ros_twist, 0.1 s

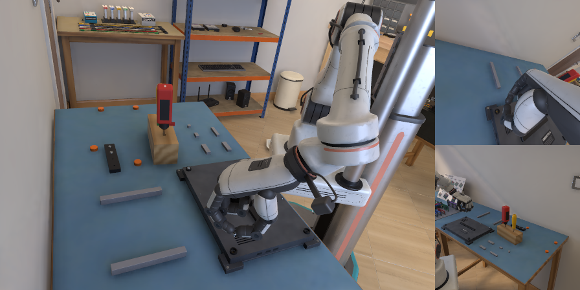R 314 573 876, 0 0 -100, 97 -23 0, 0, tips 24 55 155, 26 78 157, 9 64 89, -15 60 80, -31 59 72. Base. Camera 360 1015 1345, 3 -85 -52, -99 -11 13

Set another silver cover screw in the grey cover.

twist: {linear: {x: -0.005, y: 0.006, z: -0.007}, angular: {x: 0.00, y: -0.01, z: 0.03}}
gripper: {position: 0.000}
thumb: {thumb_x: 0.000, thumb_y: 0.000, thumb_z: 0.000}
index: {index_x: 0.000, index_y: 0.000, index_z: 0.000}
middle: {middle_x: 0.000, middle_y: 0.000, middle_z: 0.000}
ring: {ring_x: 0.000, ring_y: 0.000, ring_z: 0.000}
little: {little_x: 0.000, little_y: 0.000, little_z: 0.000}
cmd_vel: {linear: {x: 0.000, y: 0.000}, angular: {z: 0.00}}
